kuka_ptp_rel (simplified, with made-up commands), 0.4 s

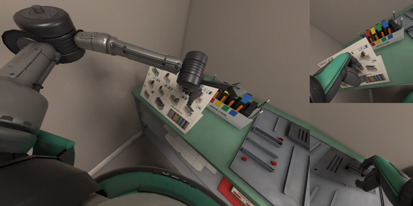R joints 4 69 -3 63 52 -39 26, 443 -723 90, 9 -10 -99, 76 -64 13, 30, tips 15 24 124, 24 69 125, 6 70 125, -10 40 66, -22 39 60. L joints 102 27 -99 121 58 -75 85, 403 -38 239, -1 -1 -100, -97 26 0, 9, tips 15 -30 124, 15 -63 125, 7 -44 75, -10 -41 66, -22 -39 59. Torso joints 363. Base. Head 17 49. Camera 90 25 567, 61 19 -77, 28 -96 -1

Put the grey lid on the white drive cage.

R: PTP_REL {A1 0.76, A2 -0.34, A3 -0.43, A4 0.08, A5 -0.86, A6 -0.17, A7 0.45}
L: PTP_REL {A1 -0.19, A2 0.46, A3 -0.12, A4 -0.39, A5 0.04, A6 0.59, A7 -0.63}
L: GRIP(8.7)
SET_base({forward -40.2, left -50.9, turn_left 4.26})
